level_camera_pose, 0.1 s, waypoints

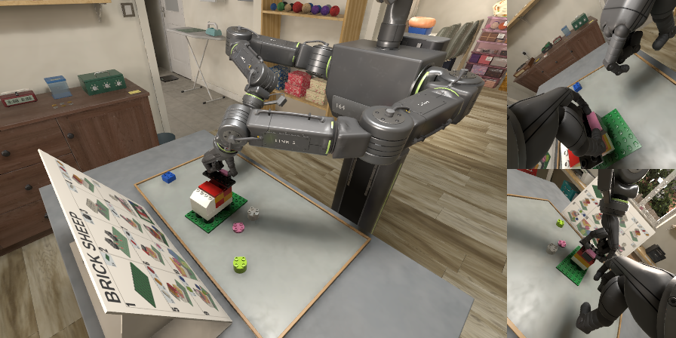R -23 397 669, -1 100 0, -63 0 -78, 27, tips 13 12 90, 13 67 92, 5 37 62, -9 34 56, -18 33 50. L -76 423 561, 15 99 3, 80 -11 -59, 17, tips 14 -19 91, 14 -58 92, 6 -37 53, -8 -35 48, -18 -34 43. Base. Camera 535, 1 59 81, 100 -1 0
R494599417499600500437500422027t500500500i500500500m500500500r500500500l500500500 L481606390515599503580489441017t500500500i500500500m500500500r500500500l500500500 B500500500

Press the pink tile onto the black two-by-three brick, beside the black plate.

R494599417500600500437500422027t500500501r500500499 L481606390515599503580490441001t499498500i501504499l500499499
